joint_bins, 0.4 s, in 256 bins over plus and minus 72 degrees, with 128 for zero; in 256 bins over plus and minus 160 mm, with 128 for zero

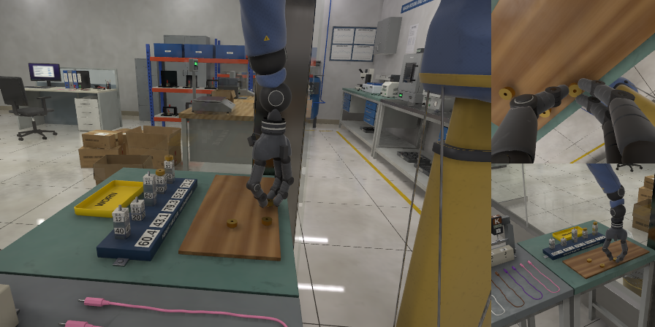R joints -29 105 -93 123 34 -15 -42, -93 -679 42, 0 -1 -100, -52 85 -1, 13, tips 0 -19 176, 15 18 178, -15 16 178. Torso joints 901. Base. Camera 629 -837 373, -94 12 -31, 12 99 3

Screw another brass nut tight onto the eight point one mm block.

121 135 132 122 130 139 94 0 128 129 127 128 128 128 128 128 128 132 128 128 128
